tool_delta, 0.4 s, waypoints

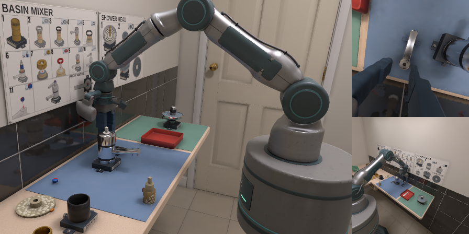R -245 411 1011, -1 100 0, -29 0 -96, 41. Base. Camera 472, 2 30 95, 100 -7 0

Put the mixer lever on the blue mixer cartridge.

R501502540500500500500 B500500500
